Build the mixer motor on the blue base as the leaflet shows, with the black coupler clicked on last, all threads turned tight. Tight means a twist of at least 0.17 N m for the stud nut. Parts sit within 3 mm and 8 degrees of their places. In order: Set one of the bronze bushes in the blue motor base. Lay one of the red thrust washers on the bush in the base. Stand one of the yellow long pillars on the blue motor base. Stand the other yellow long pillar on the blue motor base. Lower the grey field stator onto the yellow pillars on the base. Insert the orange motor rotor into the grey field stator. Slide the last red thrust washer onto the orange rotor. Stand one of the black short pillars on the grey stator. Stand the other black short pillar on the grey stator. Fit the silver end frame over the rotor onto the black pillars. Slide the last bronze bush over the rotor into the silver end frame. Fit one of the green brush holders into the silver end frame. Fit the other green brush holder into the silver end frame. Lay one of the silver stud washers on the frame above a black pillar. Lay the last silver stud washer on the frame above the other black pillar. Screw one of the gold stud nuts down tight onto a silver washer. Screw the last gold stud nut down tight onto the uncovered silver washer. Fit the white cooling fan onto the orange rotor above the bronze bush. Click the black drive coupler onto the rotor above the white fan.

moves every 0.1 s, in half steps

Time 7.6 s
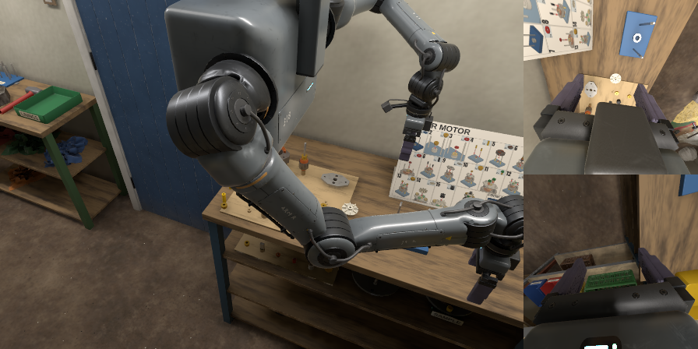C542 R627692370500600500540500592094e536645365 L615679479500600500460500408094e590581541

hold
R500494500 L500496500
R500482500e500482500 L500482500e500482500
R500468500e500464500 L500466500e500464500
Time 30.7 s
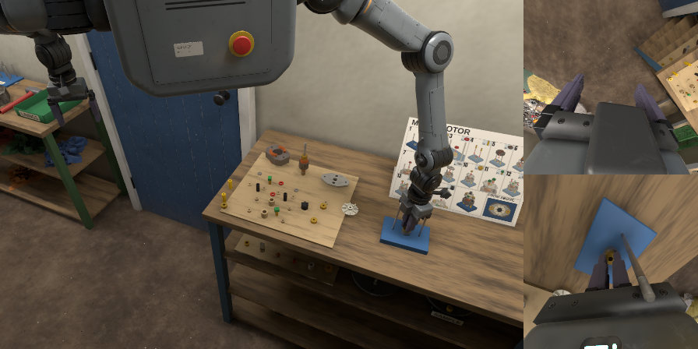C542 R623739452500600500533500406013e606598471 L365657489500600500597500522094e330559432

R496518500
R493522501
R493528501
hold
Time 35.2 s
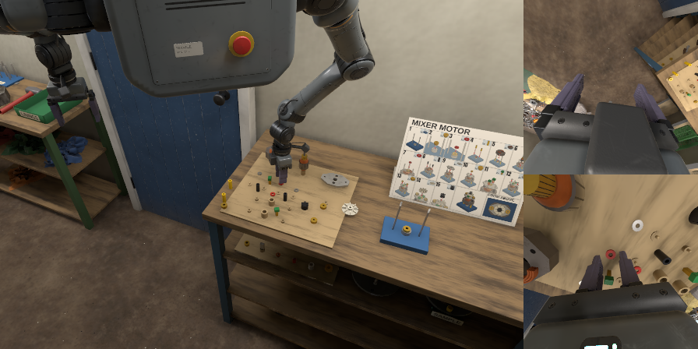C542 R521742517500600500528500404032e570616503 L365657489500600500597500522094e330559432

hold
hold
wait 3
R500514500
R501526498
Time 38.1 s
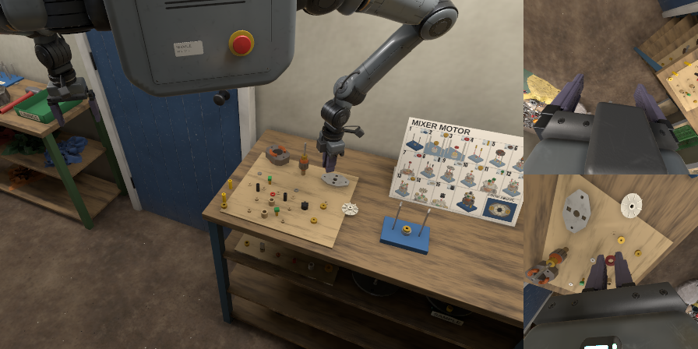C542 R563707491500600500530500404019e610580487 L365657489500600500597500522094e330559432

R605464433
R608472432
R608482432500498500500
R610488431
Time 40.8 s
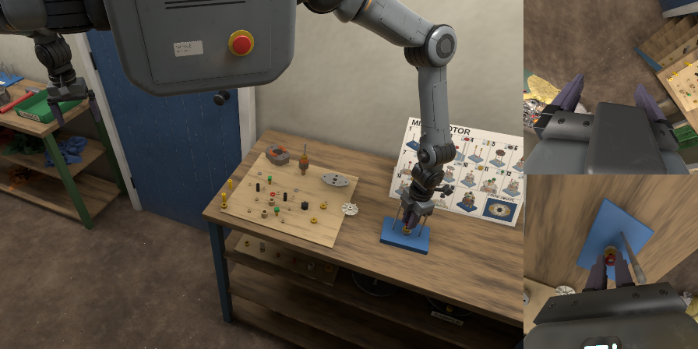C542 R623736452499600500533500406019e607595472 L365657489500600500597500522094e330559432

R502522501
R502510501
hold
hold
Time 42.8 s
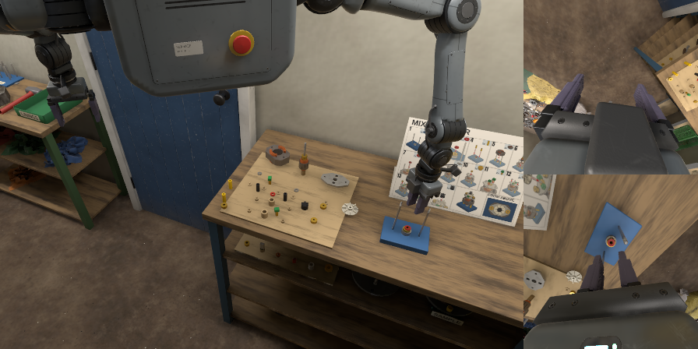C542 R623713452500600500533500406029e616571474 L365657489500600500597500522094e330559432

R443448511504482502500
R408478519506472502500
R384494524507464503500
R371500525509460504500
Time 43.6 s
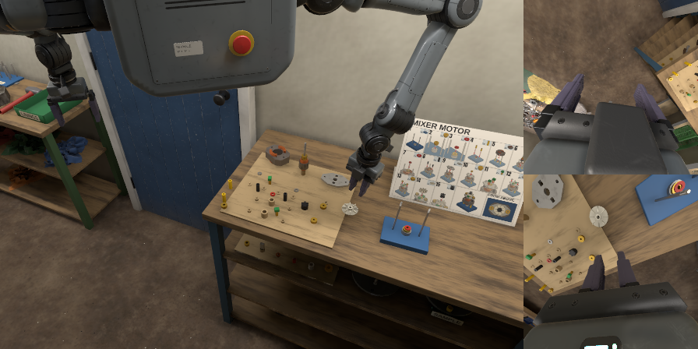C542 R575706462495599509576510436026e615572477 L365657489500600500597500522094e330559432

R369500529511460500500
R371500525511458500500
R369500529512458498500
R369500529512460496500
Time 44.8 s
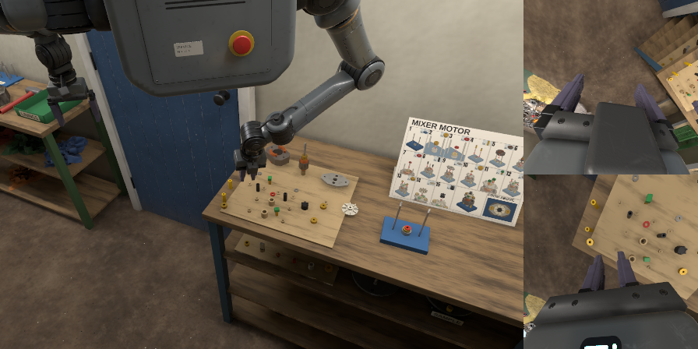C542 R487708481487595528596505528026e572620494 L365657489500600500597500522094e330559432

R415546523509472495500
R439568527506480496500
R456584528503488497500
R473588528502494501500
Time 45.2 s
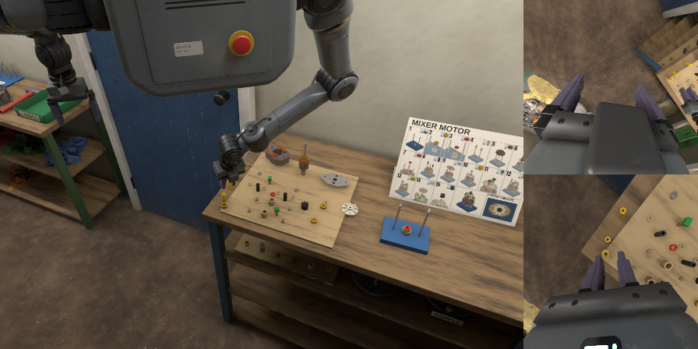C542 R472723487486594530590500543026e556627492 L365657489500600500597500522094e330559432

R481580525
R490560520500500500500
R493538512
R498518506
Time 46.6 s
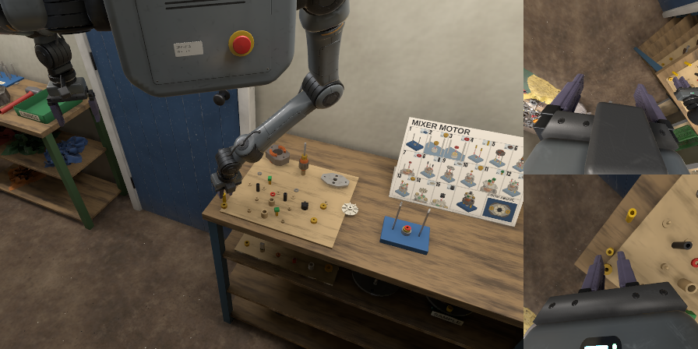C542 R469737492485594531590500544026e548630489 L365657489500600500597500522094e330559432

R494528508
R494528508
R497522507500498500483
R498514504
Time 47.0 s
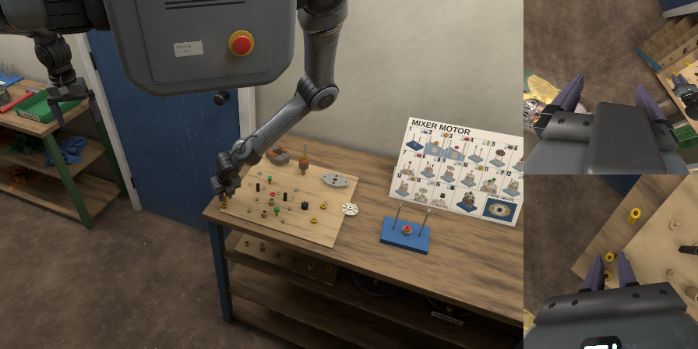C542 R468743494485594531590500544026e543632488 L365657489500600500597500522094e330559432

R499506502500500500500
hold
hold
hold
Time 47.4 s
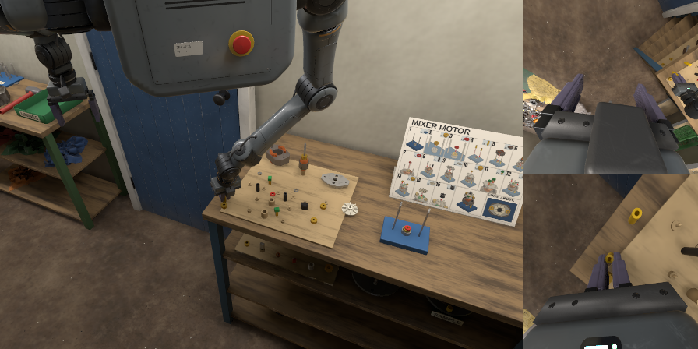C542 R468744494485594530590500544013e543632488 L365657489500600500597500522094e330559432

hold
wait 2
R500484500
R500464500
R506434500500504500500
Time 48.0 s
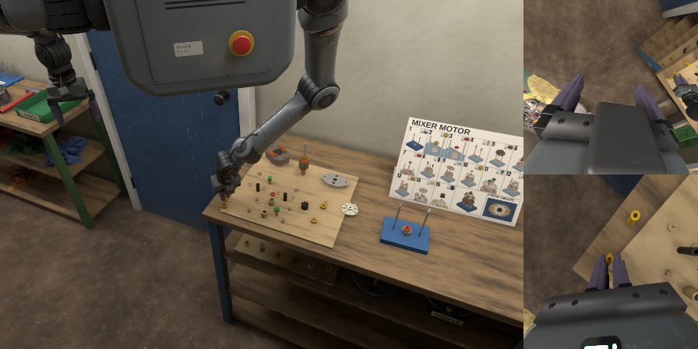C542 R468740494485594531590500544013e545631489 L365657489500600500597500522094e330559432

R514406497497508501500
R534390490496516500500e580480505
R553386487494526500500
R573392480492532499500
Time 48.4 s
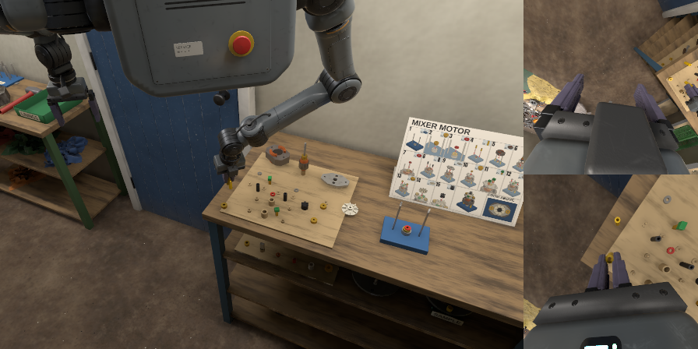C542 R475717492488595529594502533013e563626490 L365657489500600500597500522094e330559432

R589404478494536500500
R606422472494542500500
R619440469492544499500
R626458467494544498500
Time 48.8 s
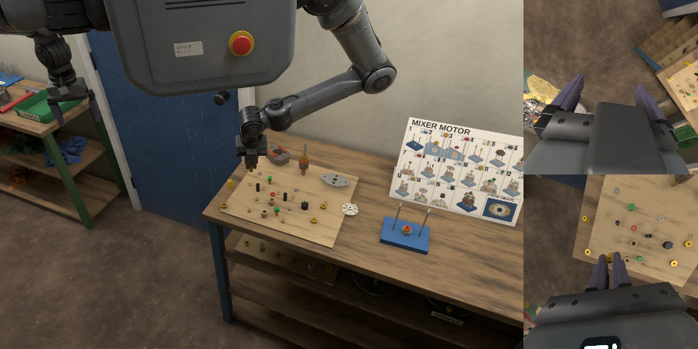C542 R498699486496597526600503503013e584616487 L365657489500600500597500522094e330559431

R630474467494544498500
R632488468494544498500
R637498461497544497500
R635502467499542497500e555432488
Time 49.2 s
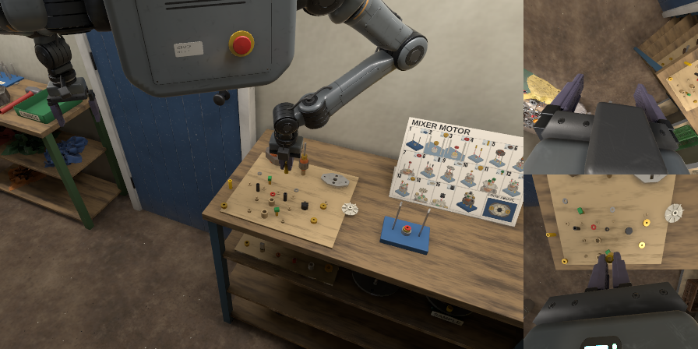C542 R527695478506597522595501470013e599599490 L365657489500600500597500522094e330559431

R634502468500542496500
R636502463500542496500
R632500468502542496500
R633500466502542494500
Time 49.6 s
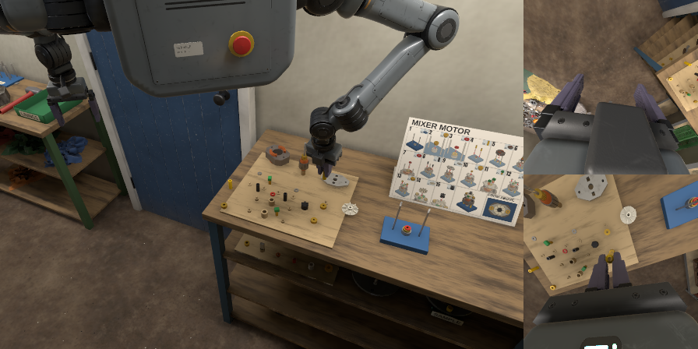C542 R557695471515597519580499441013e611583481 L365657489500600500597500522094e330559431

R633500466502542494500
R633500466502540494500
R633498466504540495500
R630498467504542495500
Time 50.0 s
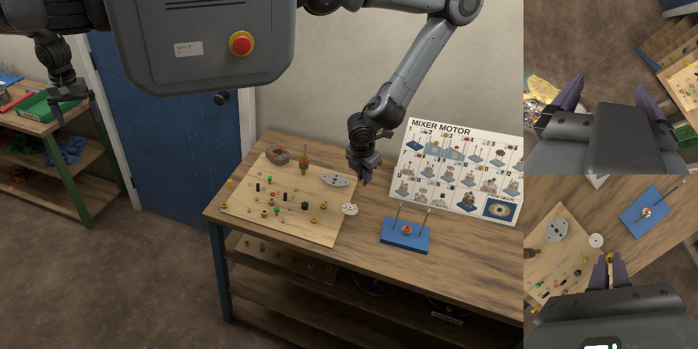C542 R587695463524596515558498418013e617568476 L365657489500600500597500522094e330559432

R626502467505540493500
R604514473507532494500
R577526480504524495500
R541532489501514498500
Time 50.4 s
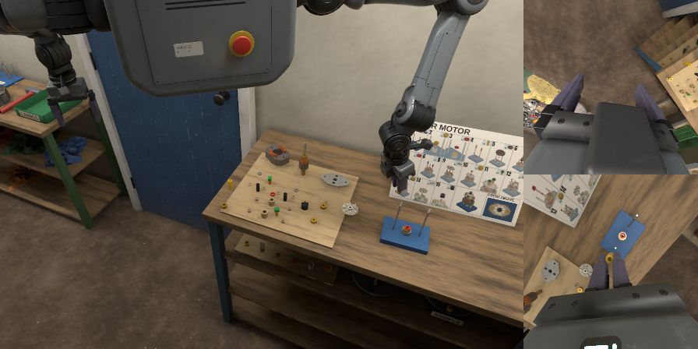C542 R610698456531594512535500406013e618564474 L365657489500600500597500522094e330559432

R517530496501506498500
R503520499
hold
hold
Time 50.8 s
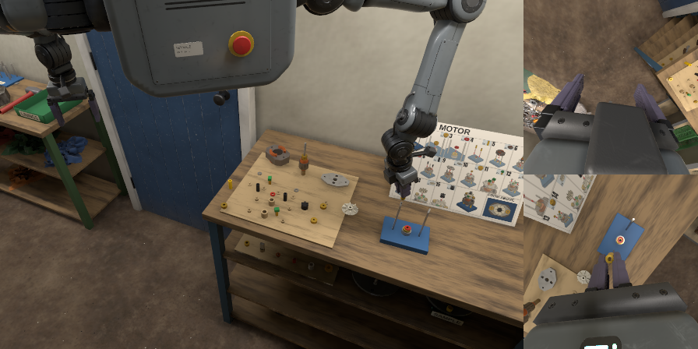C542 R612702456533594511533500405013e617568475 L365657489500600500597500522094e330559432

hold
hold
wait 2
R499508497
R499518497
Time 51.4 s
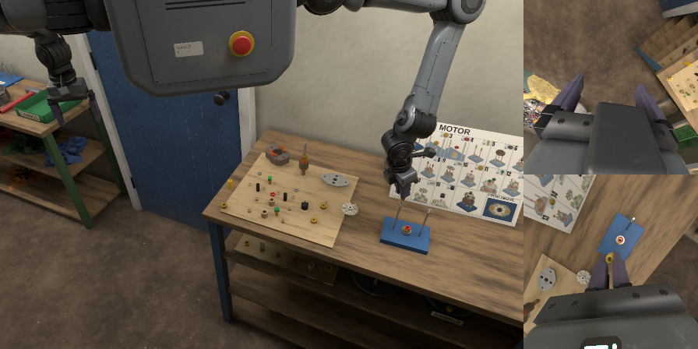C542 R612704455532594511533500405013e617569475 L365657489500600500597500522094e330559432

R499520497
R500522500
R500532500
R500538500
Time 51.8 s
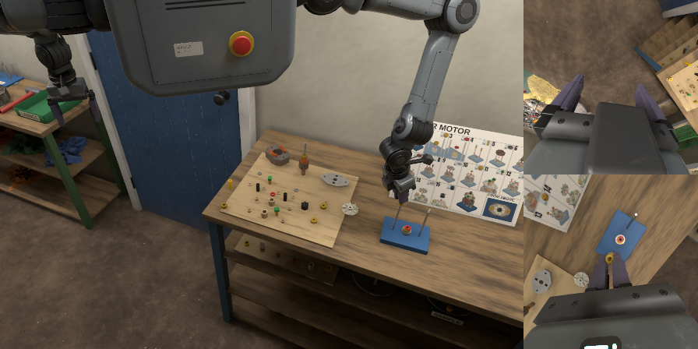C542 R612710455532594511533500406013e615574475 L365657489500600500597500522094e330559432

R500526500e490526509
hold
hold
hold
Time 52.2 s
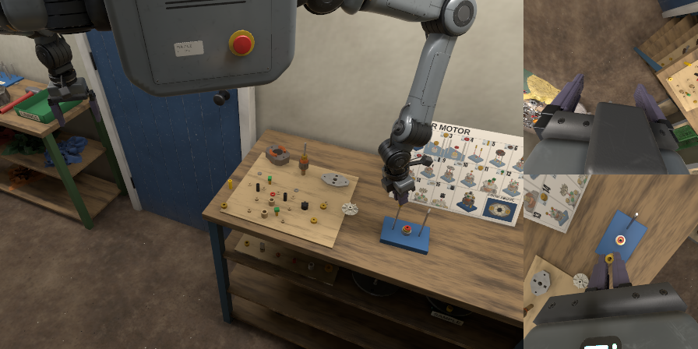C542 R612710456533594511533500405013e615576476 L365657489500600500597500522094e330559432

R498506499501500498500
R498498499502500494500
R499498497502500494500
R501502498
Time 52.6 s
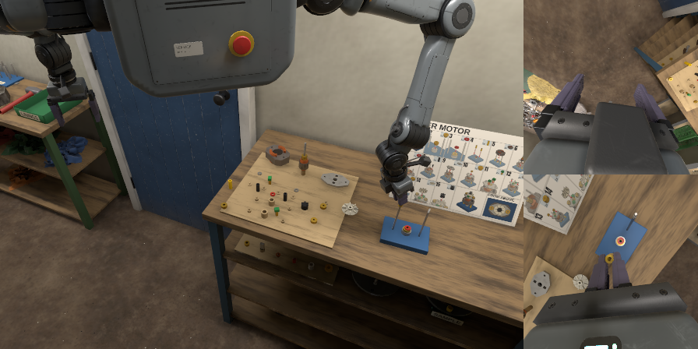C542 R612710455536592513533500405013e614578476 L365657489500600500597500522094e330559432

R500510500
R499516502
R499518502
hold
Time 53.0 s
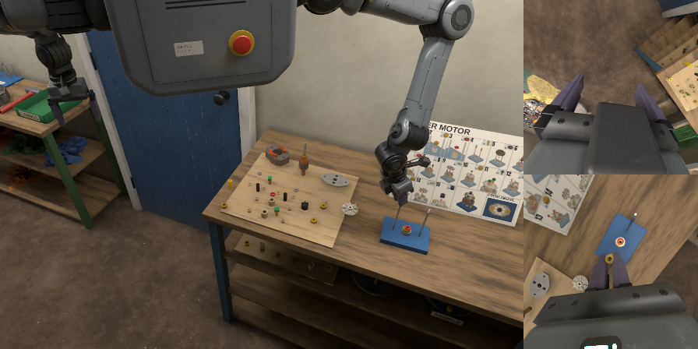C542 R612711455538592513533500405013e614579476 L365657489500600500597500522094e330559432

hold
R499506502
R498498504
R498496504
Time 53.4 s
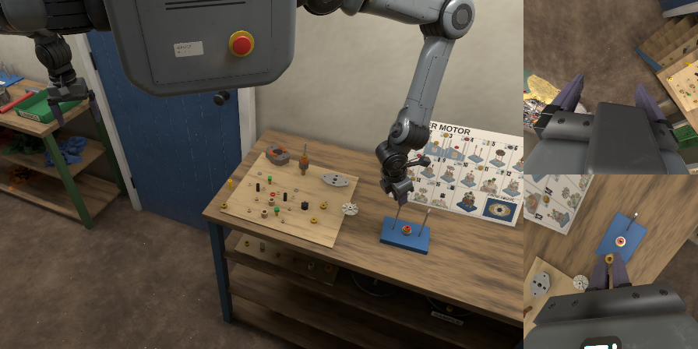C542 R612710455537592513533500405013e614578476 L365657489500600500597500522094e330559432

R500500500
R498510499
R498516499
R498516499
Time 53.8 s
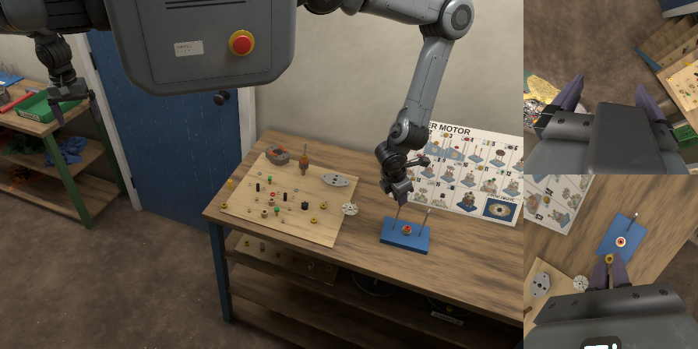C542 R612711455538592513533500405013e614579476 L365657489500600500597500522094e330559432

hold
hold
R500506500500500500500
R501498498
R501498498498500499500
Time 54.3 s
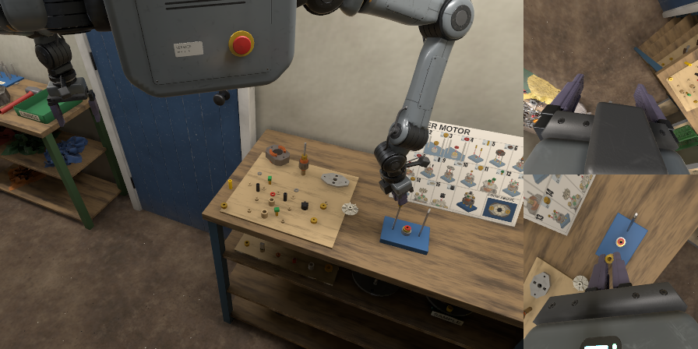C542 R612711455538592513533500405013e614579476 L365657489500600500597500522094e330559432

R500502500
R498510499
R500516500
R500512500
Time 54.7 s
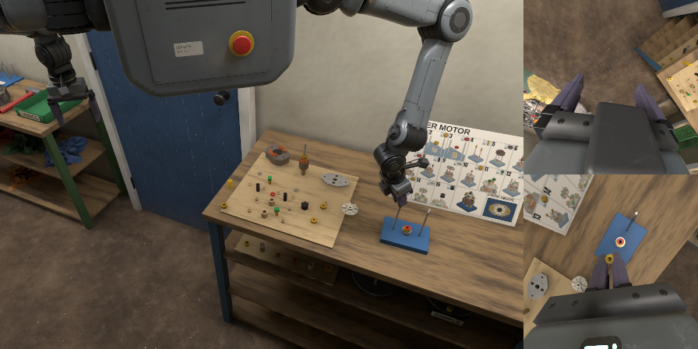C542 R612712455538591513533499405013e613580476 L365657489500600500597500522094e330559432

hold
hold
R500514500
R500532500
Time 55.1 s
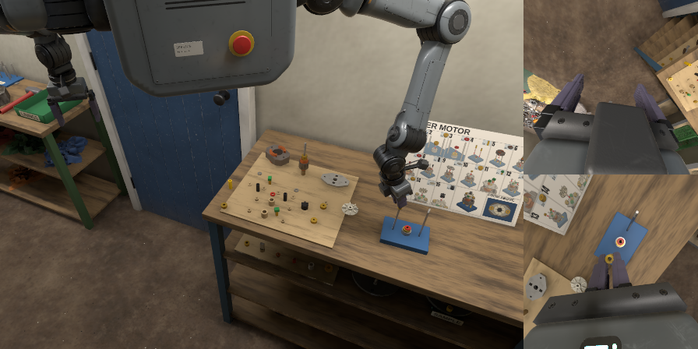C542 R612714455538591513533499405013e613582476 L365657489500600500597500522094e330559432

R498554499
R500572500
R500580500
R499578502
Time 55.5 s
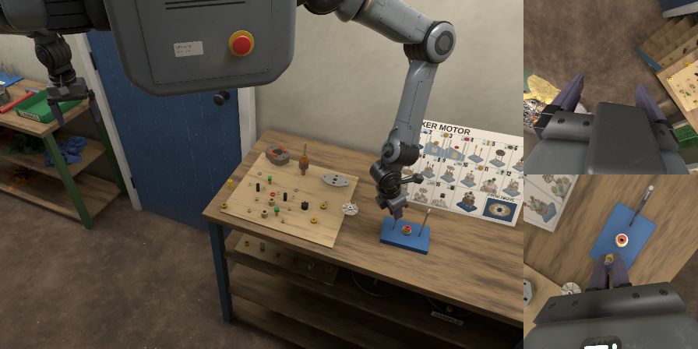C542 R612729455538592513533500405013e607595475 L365657489500600500597500522094e330559432

R500560500501500498500
R500538500
R500520500
R500510500e491510505
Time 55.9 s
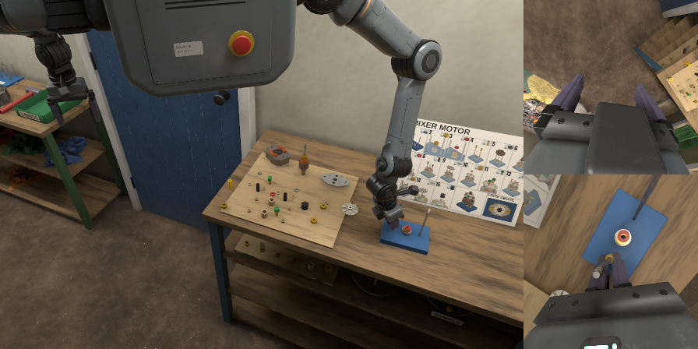C542 R612739455539591513533500405013e602603473 L365657489500600500597500522094e330559432

hold
hold
R499502502500500500510
hold
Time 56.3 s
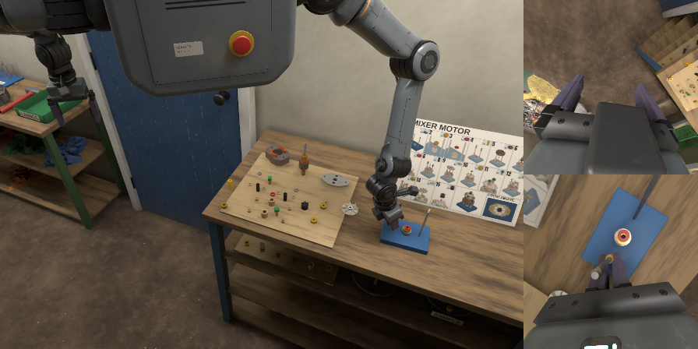C542 R612739455539591513533499406013e601604474 L365657489500600500597500522094e330559432

hold
R500500500
hold
hold
hold
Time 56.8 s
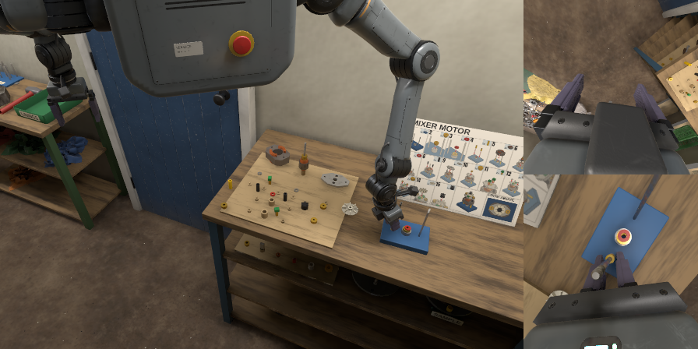C542 R612739455539591513533500405023e601604474 L365657489500600500597500522094e330559432

R500486500
R500466500
R504434502
R502408501
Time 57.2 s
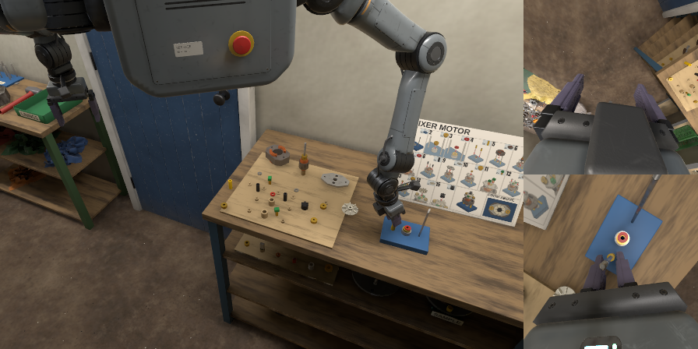C542 R612731455539591513533499405023e606597476 L365657489500600500597500522094e330559432

R502386501
R497380501
R487394505499496502500
R469420511498490504504
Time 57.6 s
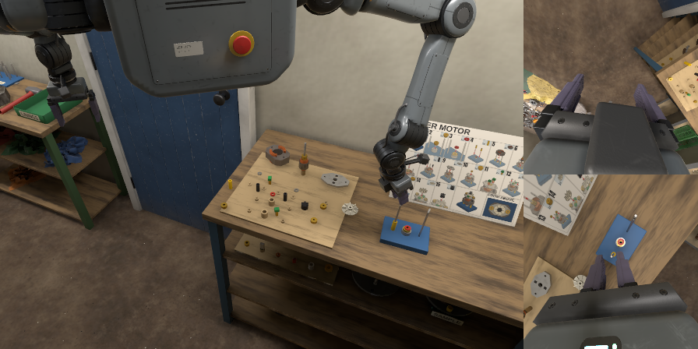C542 R611706456539591513534499406023e615575476 L365657489500600500597500522094e330559432

R436456524496480505500
R406484535493470506500
R382498545491462507500
R375502546491458507500
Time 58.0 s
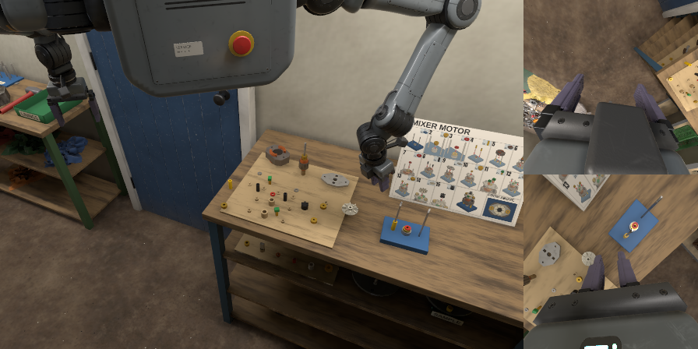C542 R592700463531594515553496415027e615573476 L365657489500600500597500522094e330559432

R374502548493458506500e481542525
R373502547493458506500e477546530
R372502549495456507500e473550530
R373500545495456507500e467552532
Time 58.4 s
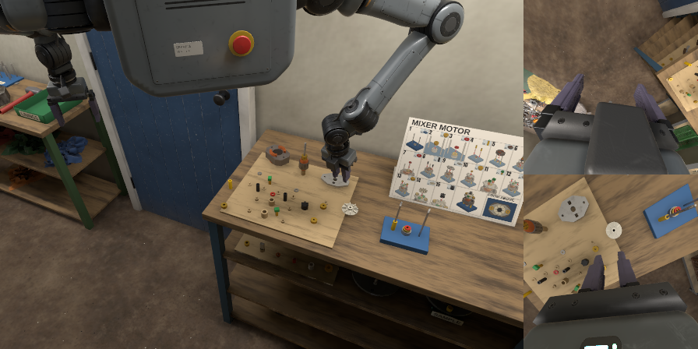C542 R564700474521596519578495438027e610583482 L365657489500600500597500522094e330559432

R373500545498458506500
R373500547498458506500
R372500545498458506500
R374500548500458504500
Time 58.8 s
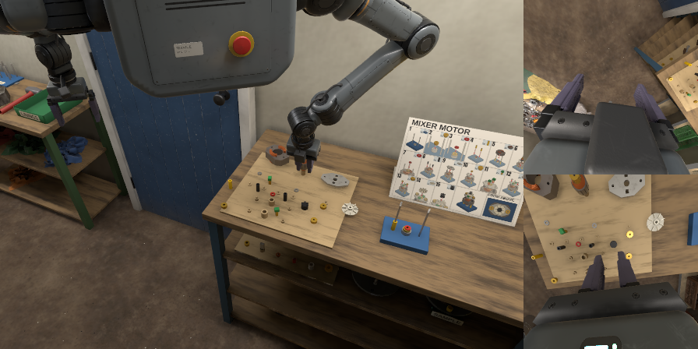C542 R535700484510597523594498467027e602595489 L365657489500600500597500522094e330559432

R374504548501456503500
R373508545503456503500
R376516544503456503500
R378526545503456503500
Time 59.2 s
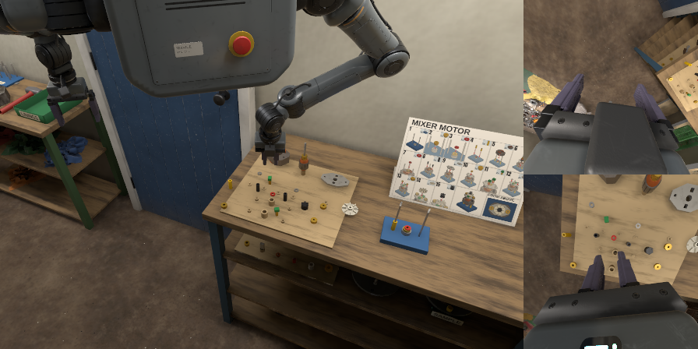C542 R507702495500596527600500500027e587610493 L365657489500600500597500522094e330560432

R381544542506456502500
R389560539507458503500
R405580537507462503500
R425594530508466501500
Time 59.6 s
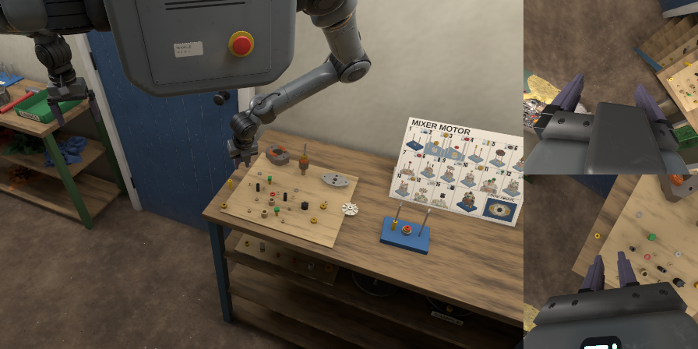C542 R483716504489595529595501532027e564618504 L365657489500600500597500522094e330560432

R446596526506476500500
R467588523504486502500
R484566517
R494540510499498502500
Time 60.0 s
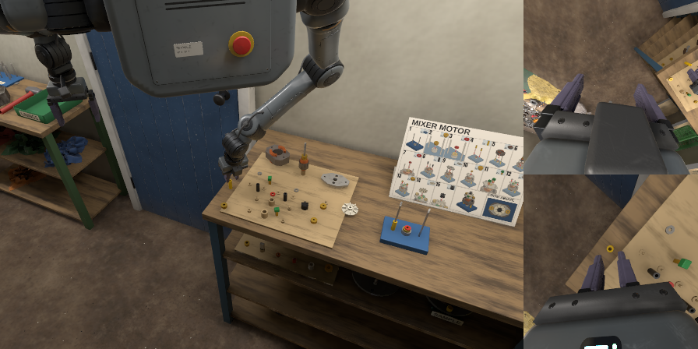C542 R474735510485594531590500544027e548622505 L365657489500600500597500522094e330560432

R498518506
R501504503500500500500
hold
hold
hold
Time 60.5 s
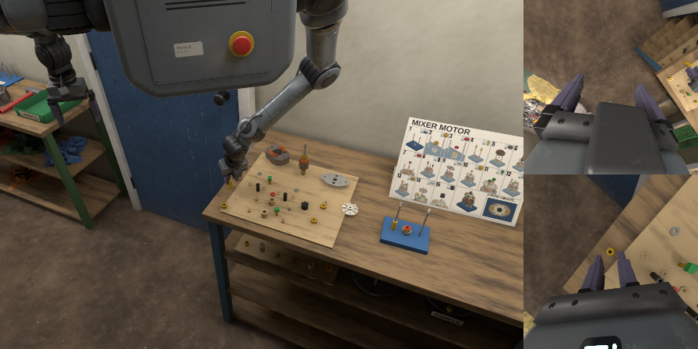C542 R474737510485594531590500544027e547623504 L365657489500600500597500522094e330559432

hold
hold
R498516504
R497530507
R494530508
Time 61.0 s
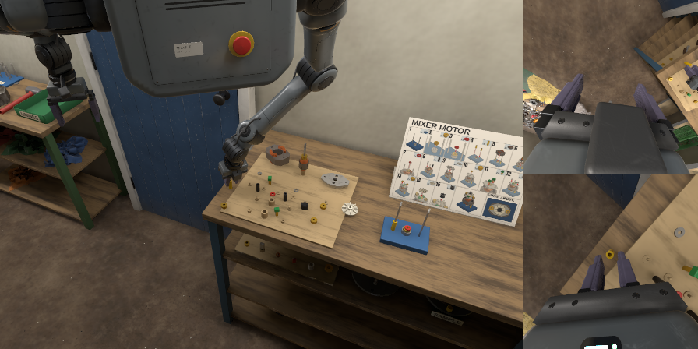C542 R473741512485594531590500544027e544624503 L365657489500600500597500522094e330560432

R497522507500500500482
R498514504
R499506502
hold
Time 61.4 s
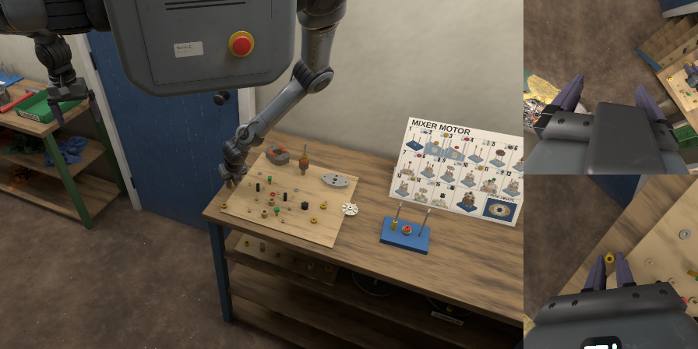C542 R473744512485594531590500544014e542625502 L365657489500600500597500522094e330559432

hold
R500500500
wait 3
R500484500
R503466499
